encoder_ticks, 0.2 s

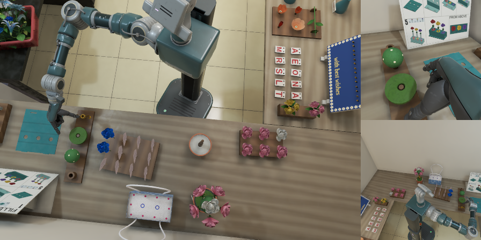R joints 38 80 -48 97 83 -36 41, 558 -363 108, 14 48 -87, 96 -29 -1, 72, tips 15 -12 123, 15 106 124, 6 43 74, -9 40 66, -22 39 60. Torso joints 693. Base. Camera 495 241 1238, -19 -11 -97, -49 87 0
2483,2958,1497,3157,2992,1641,2515,72,15,-12,123,15,106,124,6,43,74,-9,40,66,-22,39,60,693,0,0,2048

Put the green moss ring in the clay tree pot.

2486,2942,1494,3156,2967,1638,2534,71,15,-12,123,15,106,124,6,43,74,-9,40,66,-22,39,60,693,0,0,2048
